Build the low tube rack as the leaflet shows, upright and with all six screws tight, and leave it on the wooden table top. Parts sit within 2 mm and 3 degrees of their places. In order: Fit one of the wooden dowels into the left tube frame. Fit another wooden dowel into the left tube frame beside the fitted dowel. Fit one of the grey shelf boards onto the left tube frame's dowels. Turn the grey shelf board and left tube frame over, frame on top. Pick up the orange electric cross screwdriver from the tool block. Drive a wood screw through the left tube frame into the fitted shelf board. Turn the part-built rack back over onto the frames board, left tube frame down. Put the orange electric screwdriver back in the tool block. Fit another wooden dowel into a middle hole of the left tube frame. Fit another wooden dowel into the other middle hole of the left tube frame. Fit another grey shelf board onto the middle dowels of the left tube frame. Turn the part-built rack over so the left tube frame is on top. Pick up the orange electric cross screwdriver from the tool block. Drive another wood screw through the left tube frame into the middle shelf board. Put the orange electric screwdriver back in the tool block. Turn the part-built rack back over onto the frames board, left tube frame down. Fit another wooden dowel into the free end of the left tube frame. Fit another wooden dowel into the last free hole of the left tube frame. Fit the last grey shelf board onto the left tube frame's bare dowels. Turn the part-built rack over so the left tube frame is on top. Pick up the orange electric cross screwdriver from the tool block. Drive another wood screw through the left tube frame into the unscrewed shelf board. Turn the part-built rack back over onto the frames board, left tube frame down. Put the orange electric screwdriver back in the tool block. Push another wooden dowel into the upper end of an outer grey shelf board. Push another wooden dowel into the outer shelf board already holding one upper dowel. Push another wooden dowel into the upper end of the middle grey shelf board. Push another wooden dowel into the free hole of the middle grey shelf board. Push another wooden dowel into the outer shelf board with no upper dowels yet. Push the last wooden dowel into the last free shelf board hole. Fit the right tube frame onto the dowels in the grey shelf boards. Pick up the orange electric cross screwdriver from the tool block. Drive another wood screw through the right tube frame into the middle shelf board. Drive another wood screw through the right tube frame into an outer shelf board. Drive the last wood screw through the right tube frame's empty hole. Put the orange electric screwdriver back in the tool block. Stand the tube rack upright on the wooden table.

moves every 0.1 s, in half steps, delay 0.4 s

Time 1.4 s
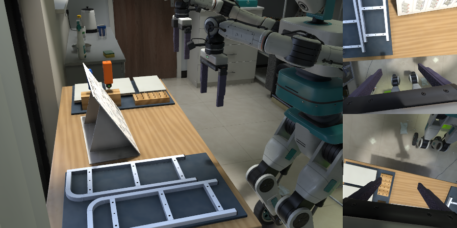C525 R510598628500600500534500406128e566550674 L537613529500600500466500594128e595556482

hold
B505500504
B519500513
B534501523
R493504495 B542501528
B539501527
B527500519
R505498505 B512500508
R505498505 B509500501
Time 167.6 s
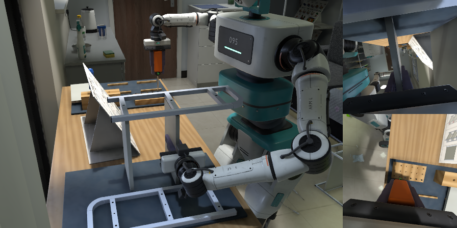C525 R480629650501600498403500474042e553563670 L499632489474503597403500474012e586601417

hold
R502500500
R502494500
R500480500
R500466500
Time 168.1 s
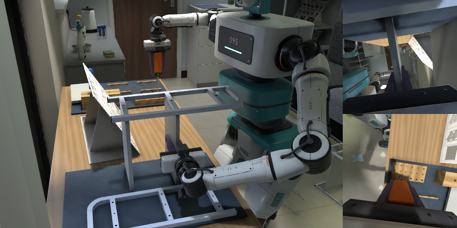C525 R480630650500600498403500474042e553563670 L499632489474503597403500474012e585601417

R500454500e498504500
R500450500
R500458500
R502470500
R500482500
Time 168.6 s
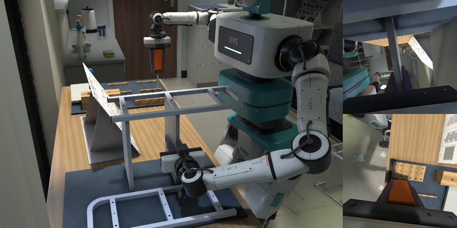C525 R481626650501600498403500474042e553563670 L499632489474503597403500474012e586601417

hold
hold
R502498500
hold
hold
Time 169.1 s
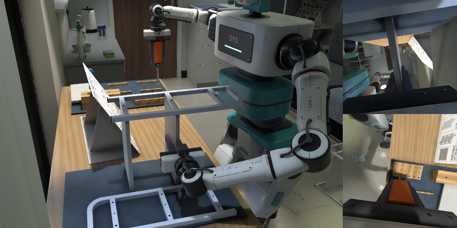C525 R480617650500600498403500474042e552563670 L499632489474503597403500474012e585600418

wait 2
R501488484494504499500
R501478462488506498500e487486502
R501466431480508496500
R499454406474512495500
R500446392472514495500
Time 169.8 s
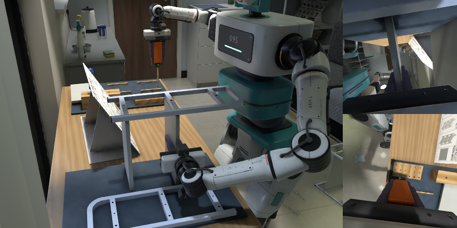C525 R481617650501600497403500474042e552563670 L499632489474503597403500474012e585600418

R499442386472514497500
R497442384472514499500
R497442384474514499500e462508497
R497442384477512502500e454508495
R497442385481510505500
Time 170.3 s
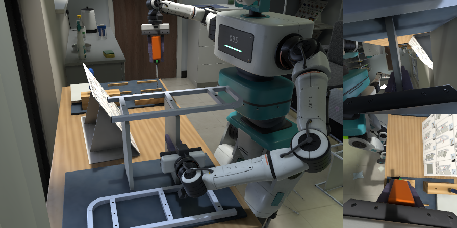C525 R480606627503597477401500485042e546561670 L499632489474503597403500474012e585600418

R497442385483510505500
R497442387485510505500
R497444387489508506500
R497444387491508506500
R497446387493506505500
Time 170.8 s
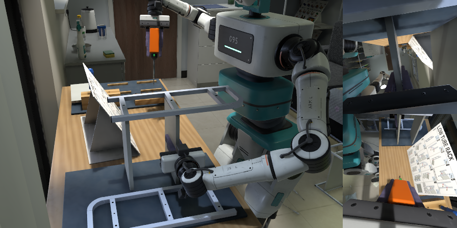C525 R480591595498591458400496497042e535562668 L499632489474503597403500474012e585601418

R499446388495504505500
R500448390497504504500e397464420
R504448391500504502500
R506448391502502500500e418444397
R510452390504500499500e431440389
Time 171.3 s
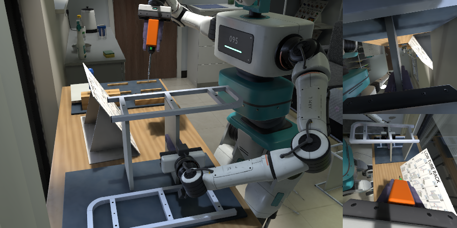C525 R479576564491587451400492504042e510558659 L499632490474503597403500474012e585601418

R512454390507498495500e445438380
R518456392508496489500
R524458393511494486500
R530464394514492482500
R538470393515488476500
